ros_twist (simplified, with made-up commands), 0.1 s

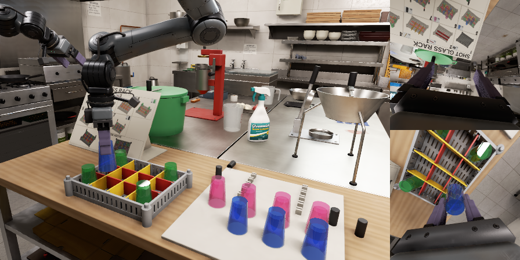R 158 -46 1017, 0 -1 -100, -77 -64 0, 42. L 423 310 1216, 77 0 -64, 0 100 0, 94. Base. Camera -406 -550 1307, 88 36 -31, 38 -92 3

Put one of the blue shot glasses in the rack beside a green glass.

right_twist: {linear: {x: 0.006, y: 0.010, z: -0.002}, angular: {x: 0.00, y: 0.00, z: 0.00}}
right_gripper: {position: 0.028}
left_twist: {linear: {x: 0.000, y: 0.000, z: 0.000}, angular: {x: 0.00, y: 0.00, z: 0.00}}
left_gripper: {position: 0.094}
cmd_vel: {linear: {x: 0.000, y: 0.000}, angular: {z: 0.00}}
